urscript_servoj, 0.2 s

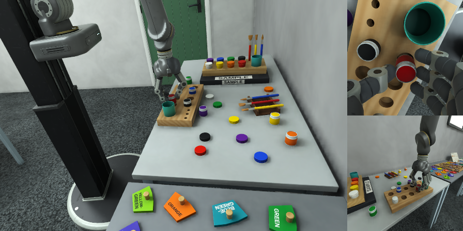R joints 7 46 -5 123 13 14 146, 472 -80 87, 0 0 -100, -100 -9 1, 29, tips 0 -26 175, 30 23 177, 0 26 178, -30 20 177. Torso joints 918. Base. Camera 549 -961 530, -8 84 -53, 99 0 -14
servoj([0.1135, 0.8103, -0.0821, 2.1409, 0.2206, 0.2358, 2.5452])
rq_move(206)
set_thumb([0.000, -0.026, 0.175])
set_index([0.030, 0.023, 0.177])
set_middle([0.000, 0.026, 0.178])
set_ring([-0.030, 0.020, 0.177])
set_torso([0.918])
set_base([0.000, 0.000, 0.0000])

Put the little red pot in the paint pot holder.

servoj([0.0970, 0.8360, -0.0954, 2.1114, 0.2128, 0.2724, 2.5437])
rq_move(231)
set_thumb([0.000, -0.022, 0.173])
set_middle([0.000, 0.019, 0.176])
